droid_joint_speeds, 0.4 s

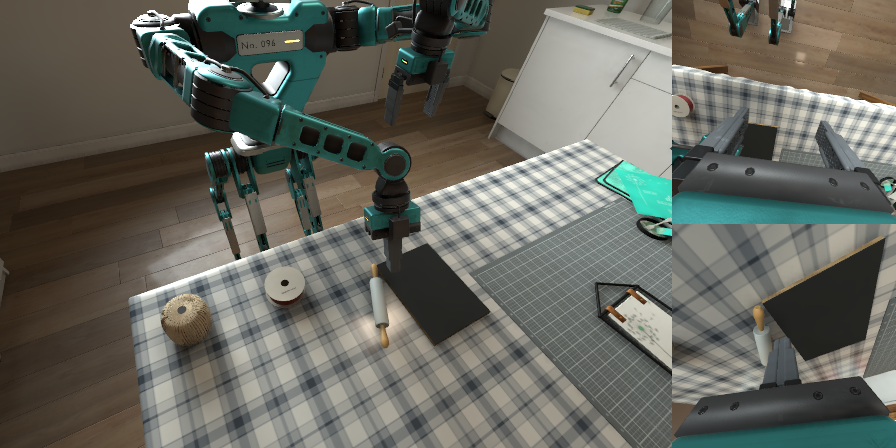R joints 93 -6 -110 56 -101 65 -96, 602 49 65, 43 -4 -90, 26 96 8, 0. L joints 108 48 -83 109 -72 105 -116, 397 190 261, 0 0 -100, 0 100 0, 94. Torso joints 101. Camera 857 -264 574, -57 37 -73, 47 88 8

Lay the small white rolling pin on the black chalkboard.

[0.04, -0.03, 0.01, -0.18, 0.07, 0.16, -0.03, 0.57, 0.00, 0.00, 0.00, 0.00, 0.00, 0.00, 0.00, 0.00, 0.000]
